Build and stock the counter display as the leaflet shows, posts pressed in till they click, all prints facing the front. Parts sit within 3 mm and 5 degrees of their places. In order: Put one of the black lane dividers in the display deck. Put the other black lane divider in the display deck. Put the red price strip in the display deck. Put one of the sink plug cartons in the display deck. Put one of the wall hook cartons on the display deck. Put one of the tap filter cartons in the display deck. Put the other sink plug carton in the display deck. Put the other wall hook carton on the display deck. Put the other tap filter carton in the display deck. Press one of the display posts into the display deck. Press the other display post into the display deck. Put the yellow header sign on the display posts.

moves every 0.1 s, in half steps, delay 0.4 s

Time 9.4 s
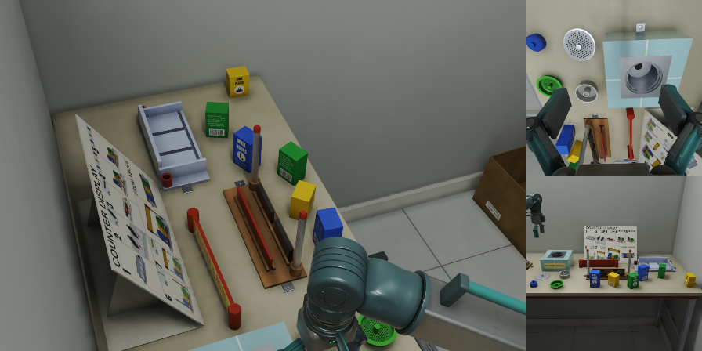C545 R529712367500600500407500464096e553662363

hold
R500494500
R500482500e500482500
R500462500e500462500
R500446500e500446500
R500436500e500436500
R500436500e500436500
R500440500e500440500
R500454500e500452500
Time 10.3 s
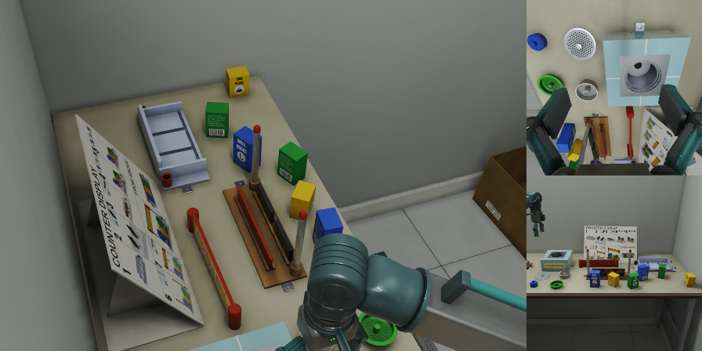C545 R529709367500600500407500464096e553660363

R500474500
R500490500
hold
hold
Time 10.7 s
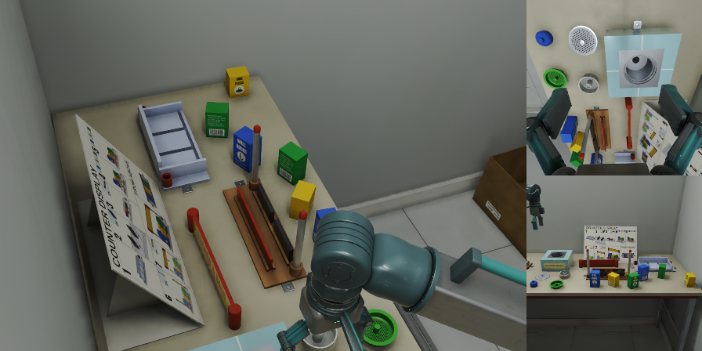C545 R529698367500600500407500464096e553649363

hold
hold
hold
B503500499
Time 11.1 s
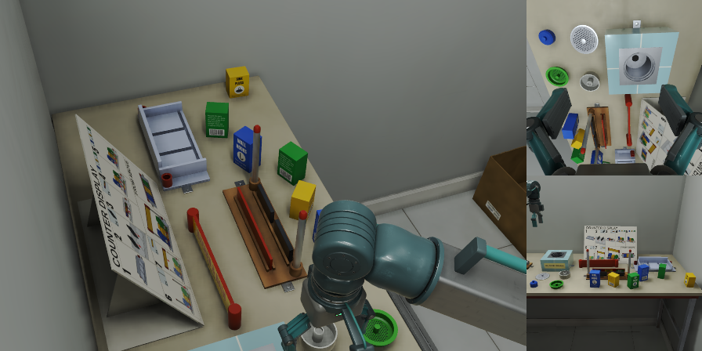C545 R529695367500600500407500464096e553645363

B509500498
B517500497
B525500495
B532500494
B539500492
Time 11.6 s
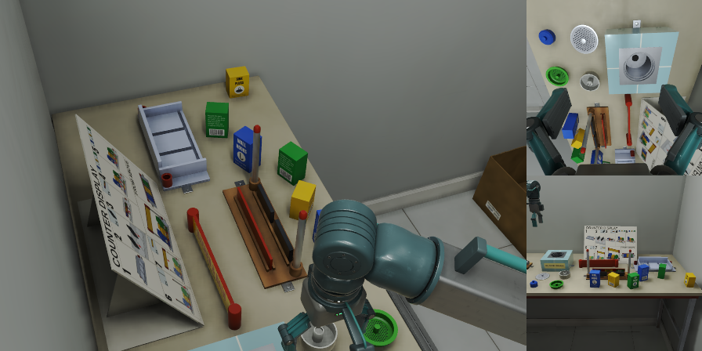C545 R529695367500600500407500464096e553645363

B546501491
B552501490
B558501489
B562502488
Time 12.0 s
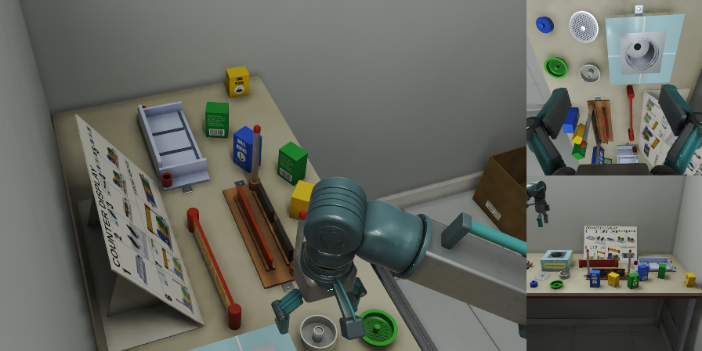C545 R527695379500600500406500465096e550645374

B566503486
B570503486
B573504486
B574505485
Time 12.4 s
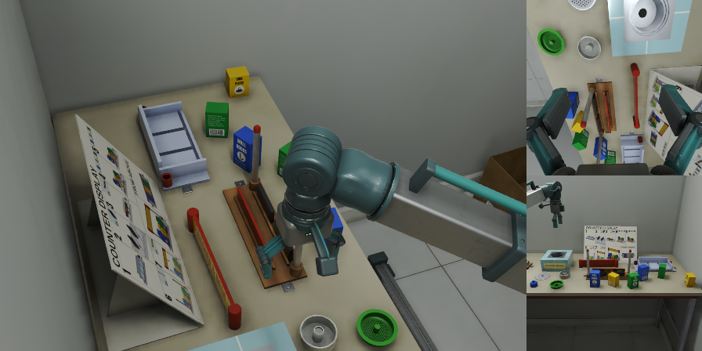C545 R521695403500600500405500468096e544645398

B575506485
B575507485
B575508485
B573508485
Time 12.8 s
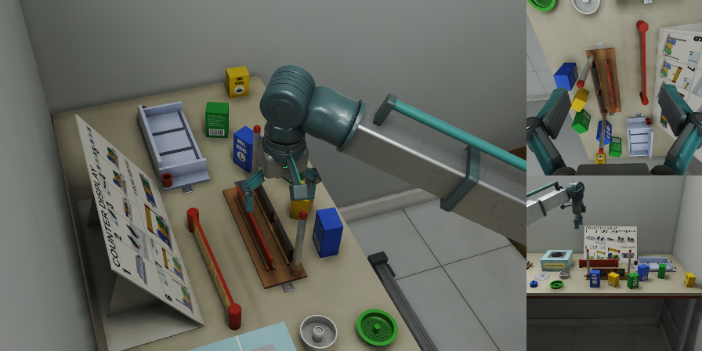C545 R513695437500600500404500472096e536645431

B570508486
B566509487
B563510488
B558509488
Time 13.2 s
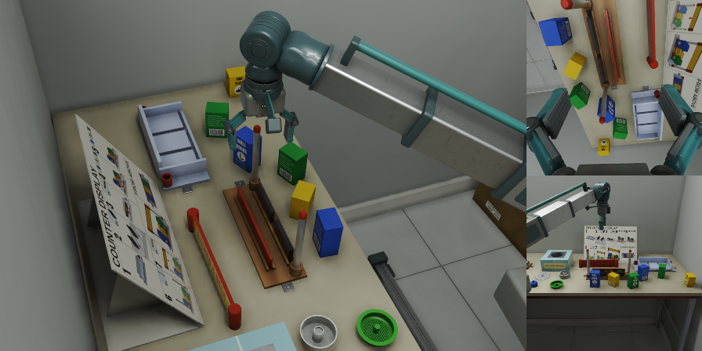C545 R504695475500600500403500476096e527645467

B553508489
B547508490
B541508492
B534506493
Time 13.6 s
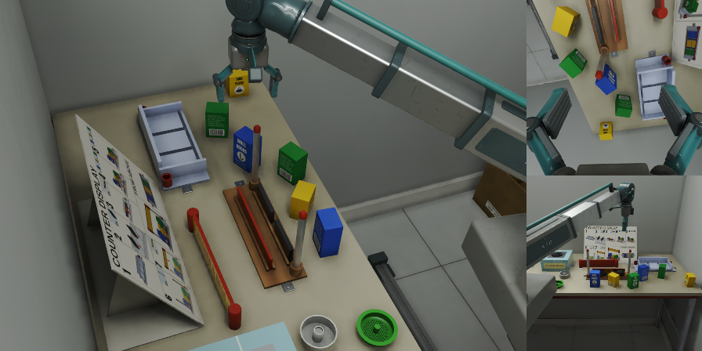C545 R497695508500600500402500480096e519645499

B526505495
B518504496
B511502498
hold
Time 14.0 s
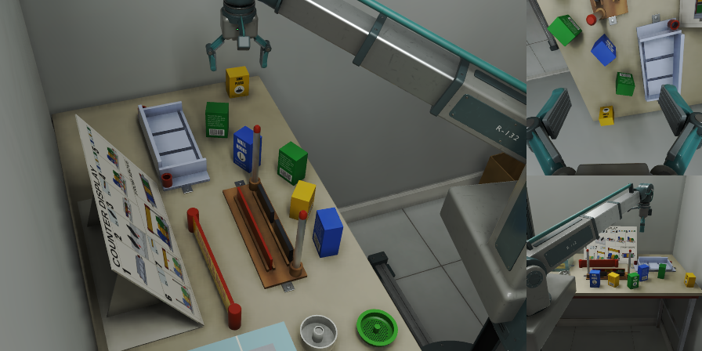C545 R492695532500600500402500483096e514645523

hold
hold
hold
hold
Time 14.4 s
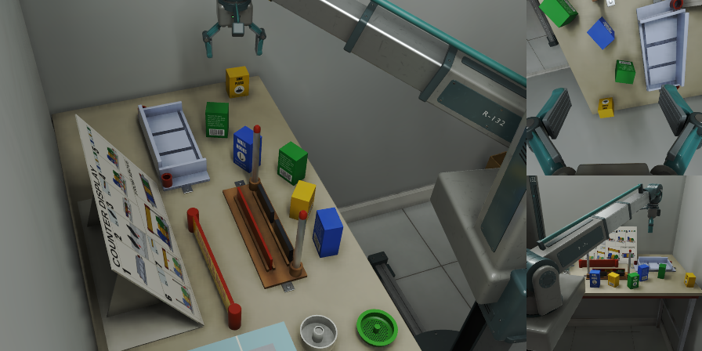C545 R490695542500600500401500484096e512645533

hold
hold
R503506492500498500460
R510512482500498500460
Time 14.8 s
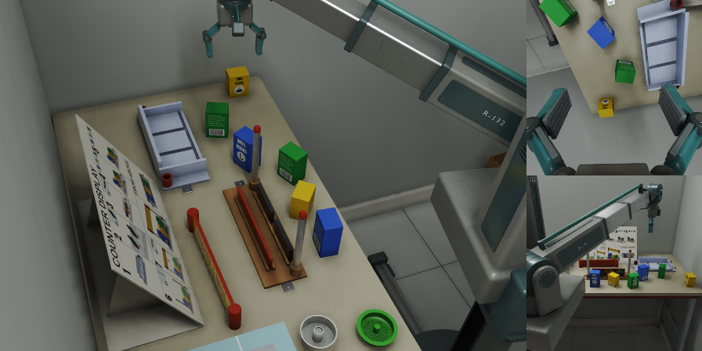C545 R490695542500600500401500484096e512645533

R519522462500496500460
R527530442500492500500
R537538421500490500460
R544546405500488500460
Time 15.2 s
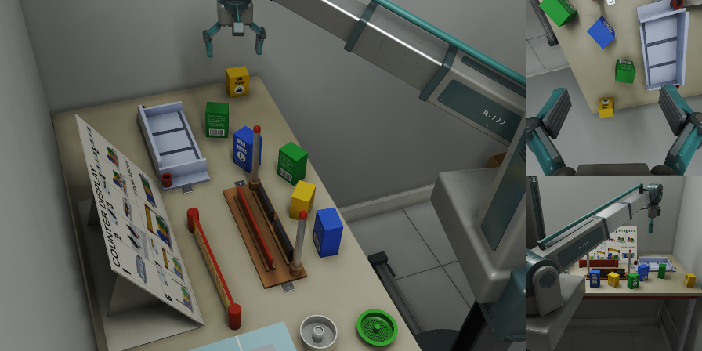C545 R490695542500600500401500484096e512645533

R547556397500486500463
R550566394500486500500
R550578394500486500500
R548590398500486500500
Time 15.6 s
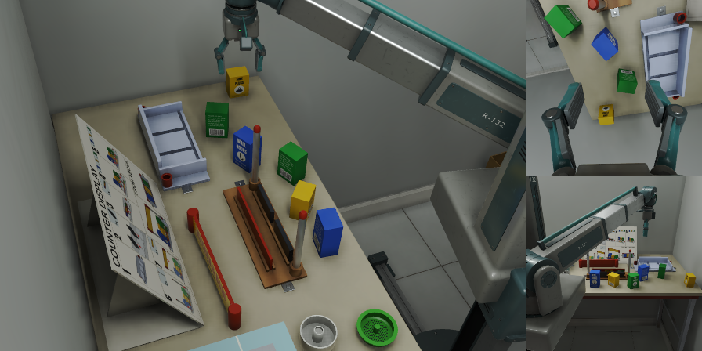C545 R494699533500600500402500480063e516650525

R543606407499488499500
R536616420497490500500
R527626442499492501500
R520628460
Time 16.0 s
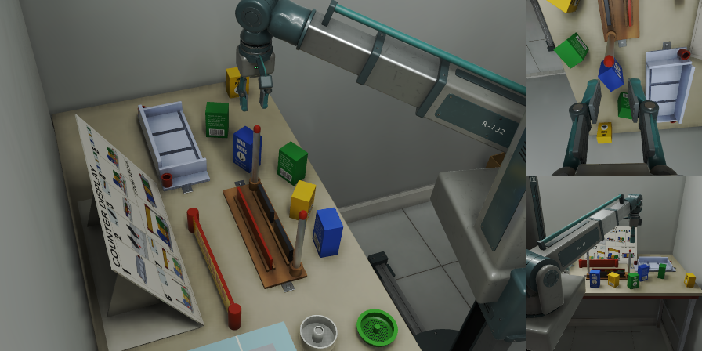C545 R503710515500600501404500472026e526660509

R510626479
R503618492
R500602500
R500582500
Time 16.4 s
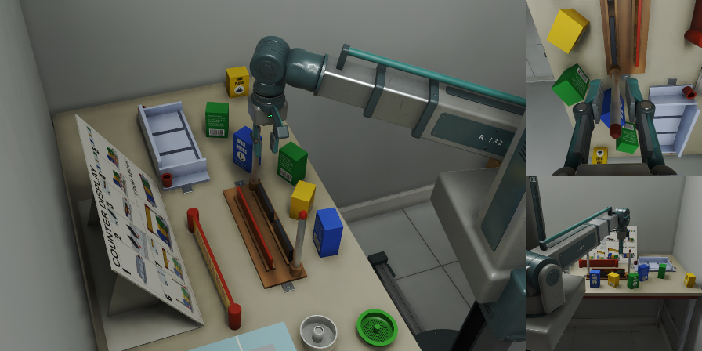C545 R509730501500600500406500466026e534676496

R500552500
hold
hold
hold
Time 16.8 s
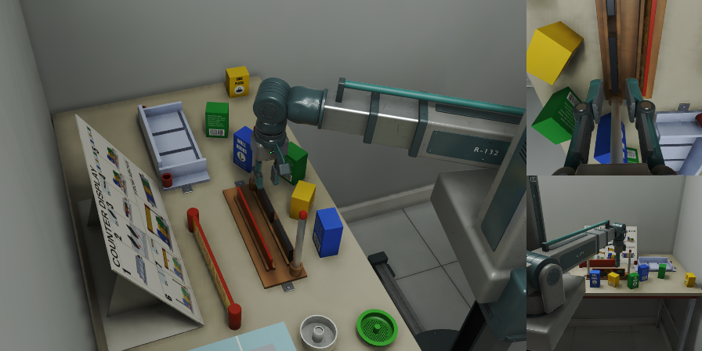C545 R511751498500600500406500465026e535694494

R501514501
R500530503
R499544501
R499544501
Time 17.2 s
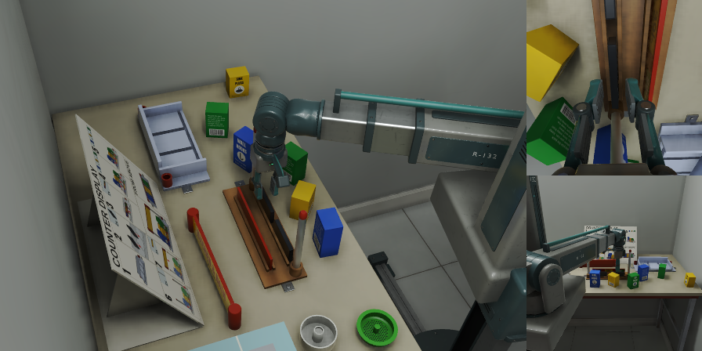C545 R511758498499600500406500465026e535700494

R500534500
R500520500
R500510500
hold
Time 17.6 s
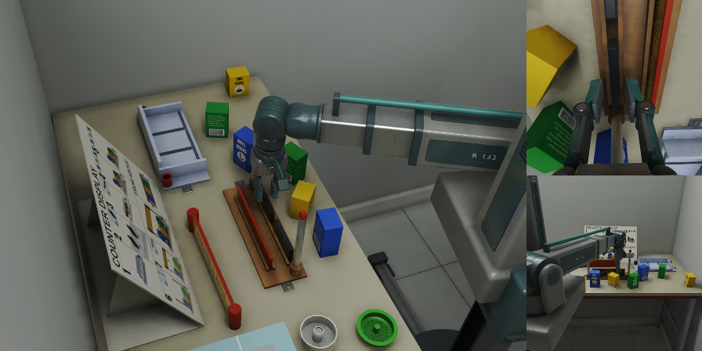C545 R511761499499600500406499465026e535703494

hold
R500500500499500499474
hold
hold
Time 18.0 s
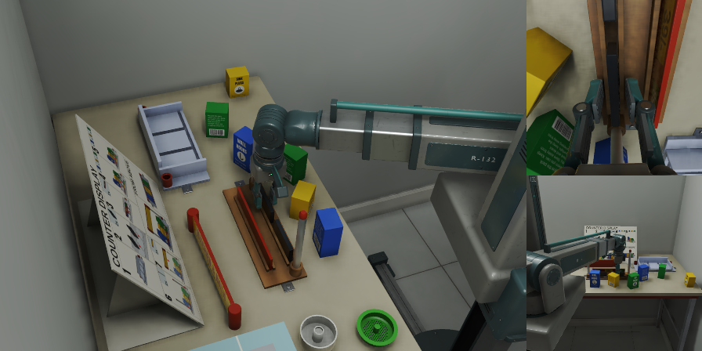C545 R511766499499600500406499465026e535707494

hold
hold
hold
hold
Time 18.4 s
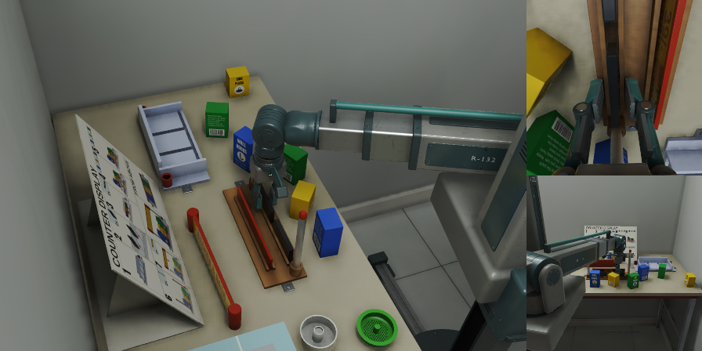C545 R511766499500600500406500465022e535707494

hold
R500478500
R499454501
R490432501500494500500
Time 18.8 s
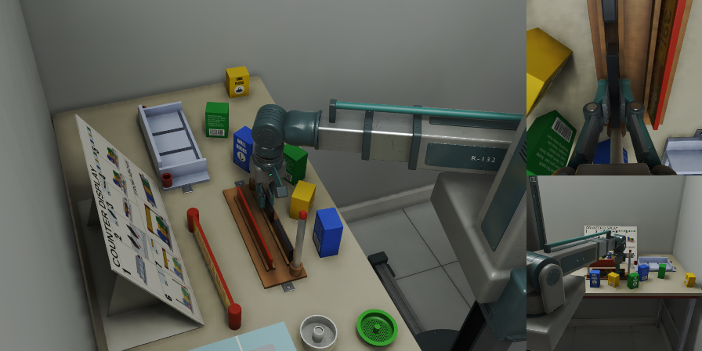C545 R511766499500600500406500465009e535707494

R476424504500486500500
R450430507501472499500
R426442514501458499500
R402458524500444500500
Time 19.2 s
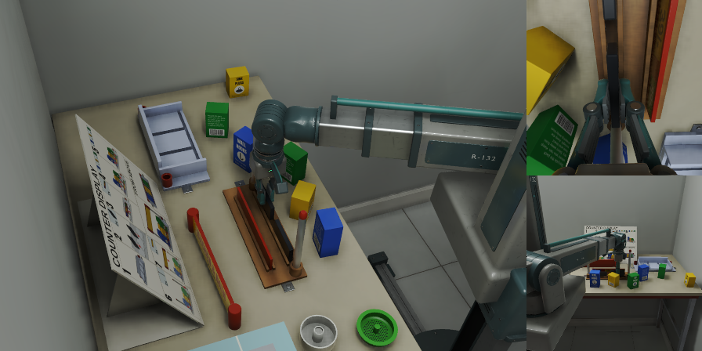C545 R510762499500600500407500464009e535704494

R388470535500434500500
R385482546500426500500
R388490555500424500500
R397500563500422503500
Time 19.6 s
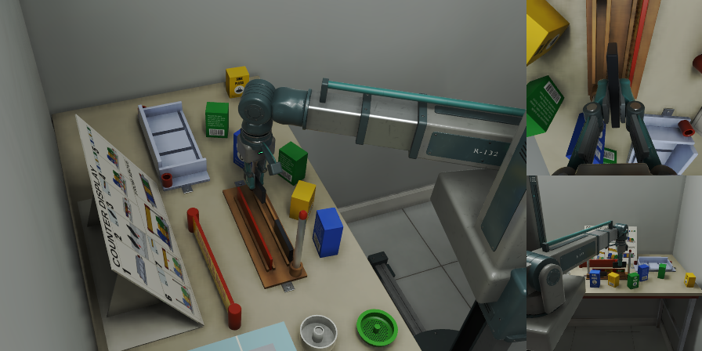C545 R502750500501600500414501448009e528694495

R402508572500422503500
R409516582501422501500
R416520589500424500500
R422526597500424500500
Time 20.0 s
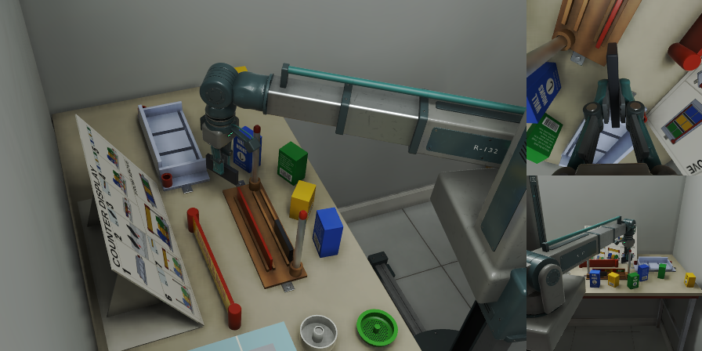C545 R482747508501600500444500417009e508691502

R430530603500424500500
R442538600501430501500
R456542592501440501500
R470540569501456501500
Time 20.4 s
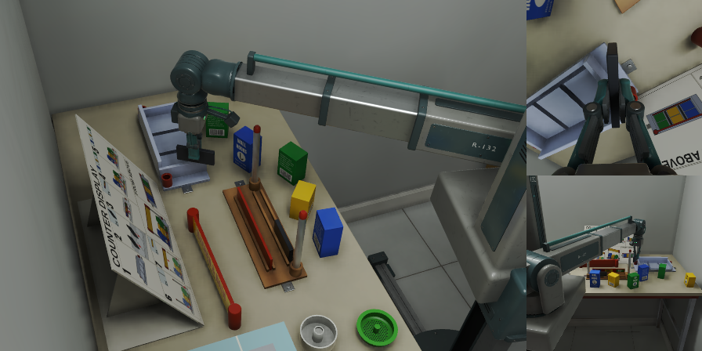C545 R466750522500600500487500401009e492693514

R483534548500472500500
R491522523500486500500
R499512510
hold
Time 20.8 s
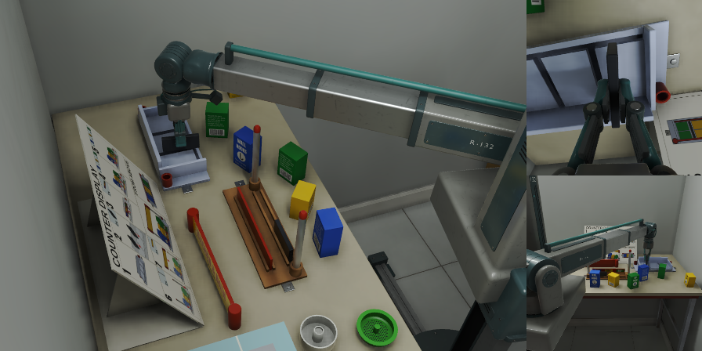C545 R456756539500600500527500404009e481698529

R500500500
hold
R497500500
R489506497
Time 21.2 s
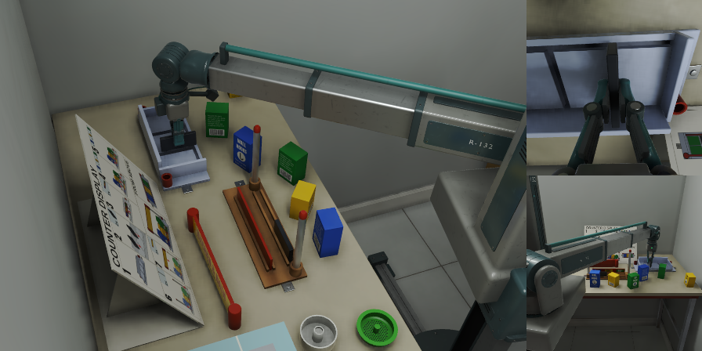C545 R455760543500600500535500407009e478702535

R480512494
R482516493
R490518496
R499518499
R500520500
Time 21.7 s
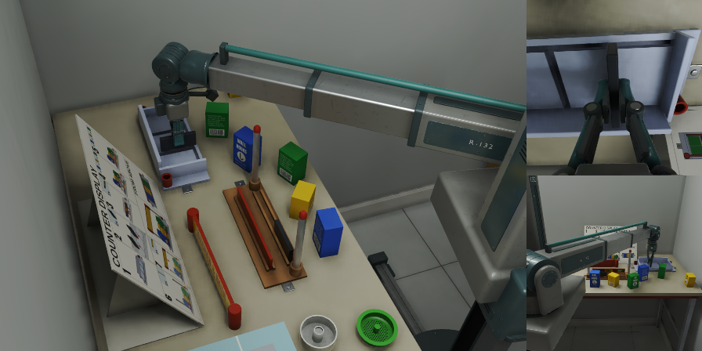C545 R454760543500600500535500406009e478702535

R500518500
R500514500
hold
hold
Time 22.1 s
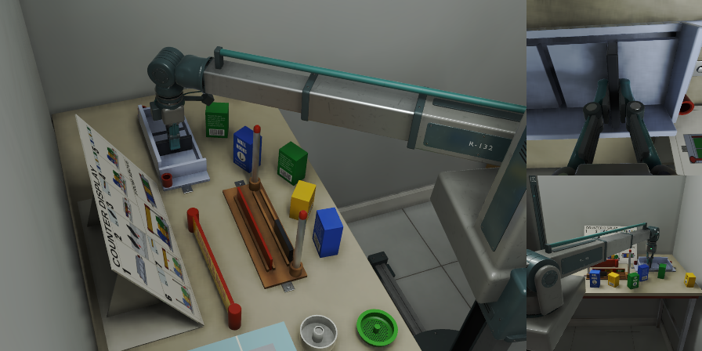C545 R452763542500600500535500406009e475705534

hold
R500500500500498500515
hold
hold
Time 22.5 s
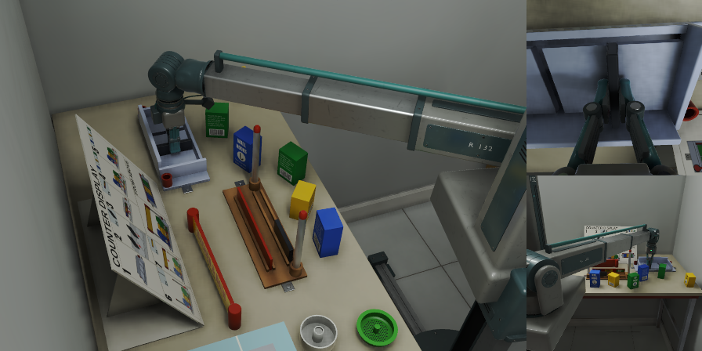C545 R452766542500600500535500406009e475707534

hold
hold
hold
hold
hold
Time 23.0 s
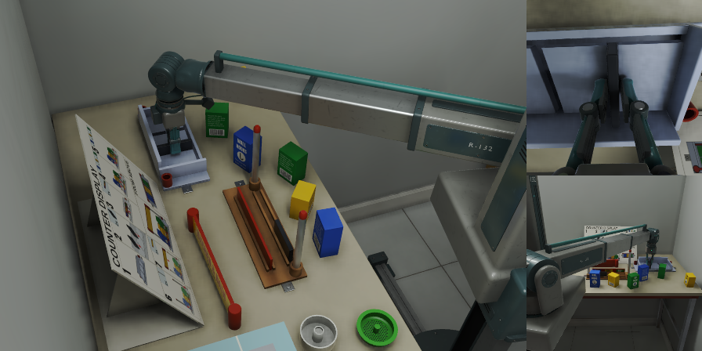C545 R452766542500600500536500407021e475707534

R500486500
R500470500
R500454500
R500450497
R503452489500496500500
R510460473500488500500
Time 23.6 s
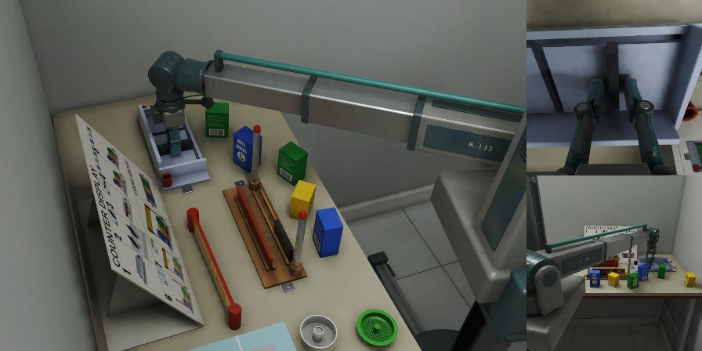C545 R452765542500600500536500407024e475707534

R521470448500476500500
R534478421500464500500
R547484394500450500500
R560490379500440500500
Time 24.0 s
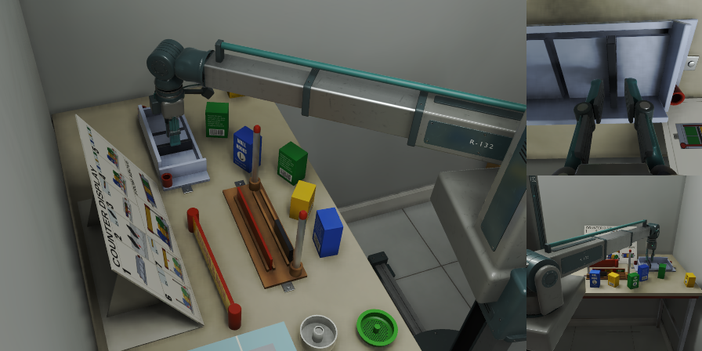C545 R452756541500600500537500407024e476700534

R573496372500436500500
R581500374500434500500
R587504380500434500500
R591506384499432499500
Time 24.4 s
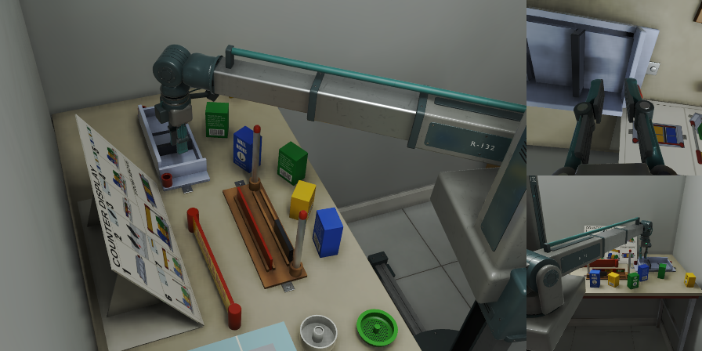C545 R458753527500600500557500418024e481696523

R598508391499432499500
R604508397499434499500
R611510404500434500500
R616510410500434500500
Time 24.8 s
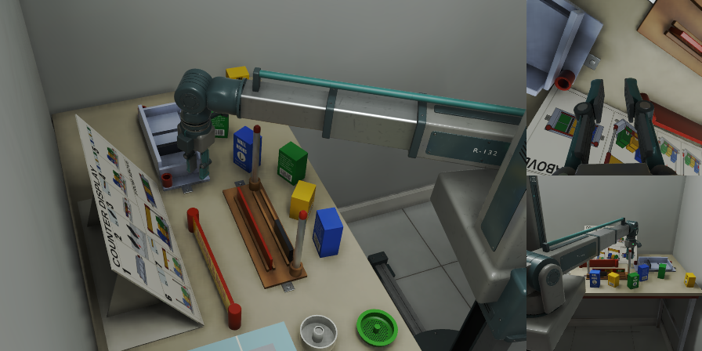C545 R472753506499600500585501447024e495695503

R623512417500434500500
R625512421499434499500
R618512434499440499500
R605510447499448499500
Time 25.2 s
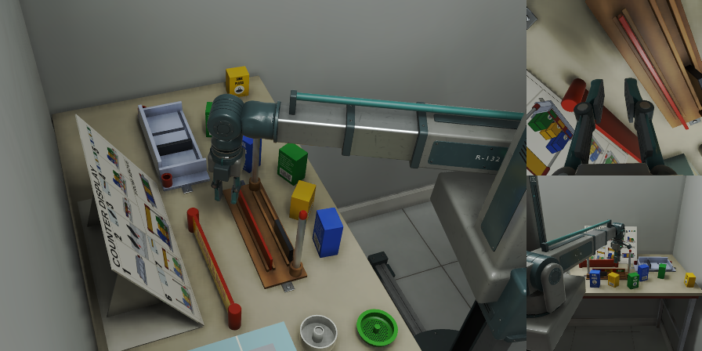C545 R491754488500600500599500484024e513697487

R579508464500464500500
R554506478500476500500
R527504487
R511502494499494499500
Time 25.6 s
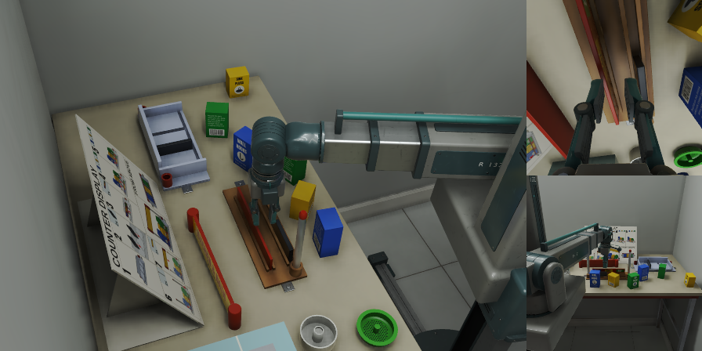C545 R512756475500600500598500522024e534698476

hold
hold
hold
R499516501
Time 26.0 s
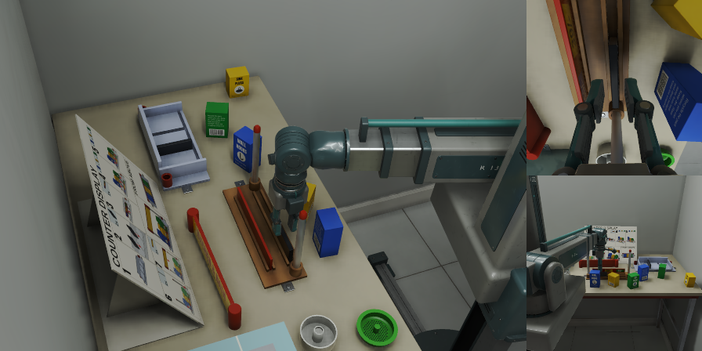C545 R521757471500600500593500536024e546699471

R499530501500502500500
R499542501
R499544501
R500534500
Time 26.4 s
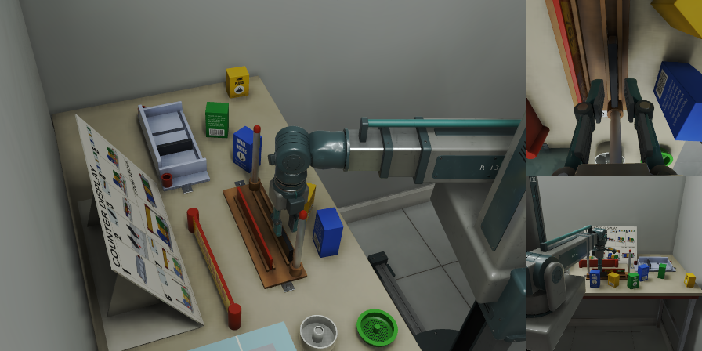C545 R521757471500600500593500536024e546699471

R500522500
hold
R500504500
hold
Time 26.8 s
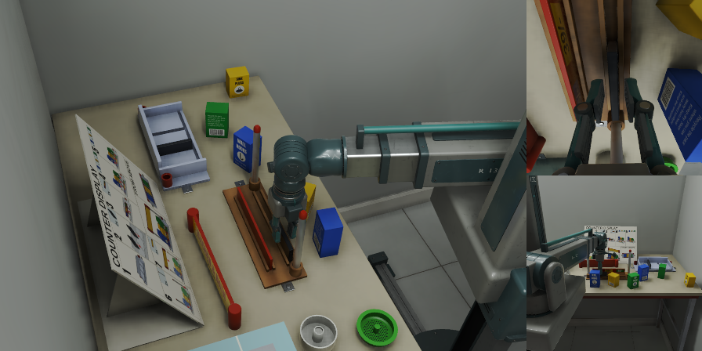C545 R521764472500600500593500536024e546704472

R500500500500500500476
hold
hold
hold
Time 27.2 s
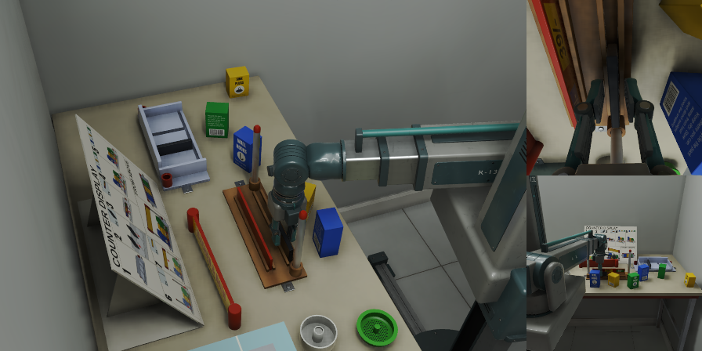C545 R521766472500600500593500536024e546707472

hold
hold
hold
hold
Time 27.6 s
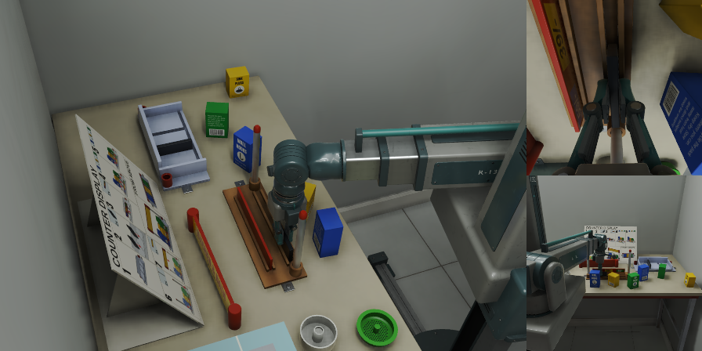C545 R521766472500600500593500536009e546707472

R500476500
R499448501
R493418510500504500500
R484406521500510500500
R466400542500522500500
R447404563500532500500
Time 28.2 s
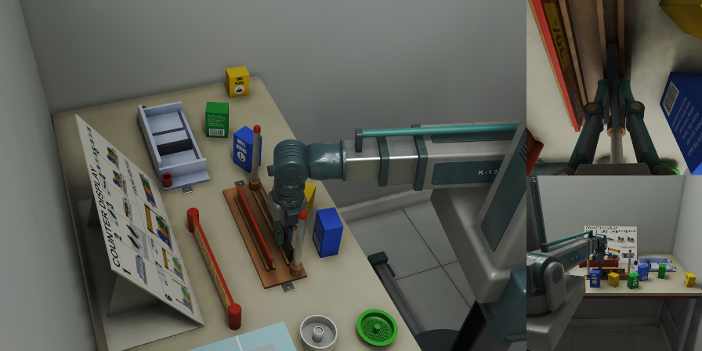C545 R521765472500600500593500536009e546706472

R428418589500544500500
R415436607500552500500
R406458618501558499500
R403476621501560499500
